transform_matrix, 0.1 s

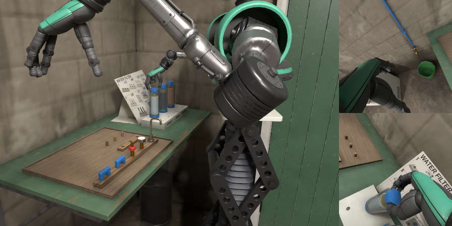R 376 -556 212, 0 1 -100, 98 19 0, 32, tips 14 24 124, 24 70 125, 6 71 125, -10 41 59, -21 40 53. L 418 426 462, 0 0 -100, -100 0 0, 96, tips 15 12 123, 21 -106 124, 4 -106 125, -13 -107 122, -28 -104 102. Base. Camera 174 944 542, 7 -95 -30, -100 -8 1
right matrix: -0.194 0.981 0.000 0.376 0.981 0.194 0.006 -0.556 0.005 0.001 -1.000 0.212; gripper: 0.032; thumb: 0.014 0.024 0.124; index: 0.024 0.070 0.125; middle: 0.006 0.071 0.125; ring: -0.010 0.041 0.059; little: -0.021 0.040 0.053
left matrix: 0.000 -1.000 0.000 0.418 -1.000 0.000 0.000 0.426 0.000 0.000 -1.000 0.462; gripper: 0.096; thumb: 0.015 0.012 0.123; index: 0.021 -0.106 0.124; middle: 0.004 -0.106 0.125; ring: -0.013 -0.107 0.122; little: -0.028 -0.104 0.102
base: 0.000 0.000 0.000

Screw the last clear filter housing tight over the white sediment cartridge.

right matrix: -0.012 1.000 0.009 0.377 1.000 0.012 0.010 -0.556 0.010 0.009 -1.000 0.213; gripper: 0.017; thumb: 0.016 0.044 0.119; index: 0.023 0.059 0.123; middle: 0.006 0.060 0.122; ring: -0.010 0.041 0.057; little: -0.021 0.041 0.052
